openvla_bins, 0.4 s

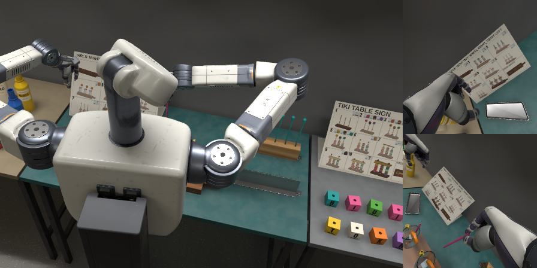R -120 -135 1391, -16 62 77, -19 -78 59, 0, tips 15 35 124, 17 52 126, 7 45 64, -10 42 57, -22 41 52. L -508 -210 1524, -7 70 71, -24 68 -70, 27, tips 15 -18 124, 15 -76 126, 7 -44 74, -10 -40 66, -21 -39 59. Base. Camera 1281, 7 -70 -71

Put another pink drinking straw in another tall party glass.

121 148 109 128 128 128 1 128 128 128 128 128 128 128 128 128 128 128 128 128 128 128 128 128 128 128 128 128 71 128 128 128 128 128 128 128 128 128 128 128 128 128 128 128 128 128 128
